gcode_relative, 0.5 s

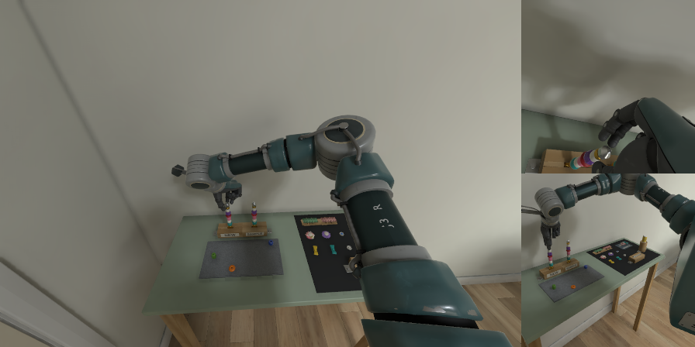R 617 -101 155, 0 -1 -100, 73 -68 0, 25, tips 15 27 124, 23 67 126, 6 66 125, -10 40 66, -22 39 59. Base. Camera 137 -36 573, 79 -32 -53, -38 -93 0

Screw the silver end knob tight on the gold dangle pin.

G91 G1 X0.3 Y-2.0 Z0.0 A0.2 B0.3 C49.1 S24.7
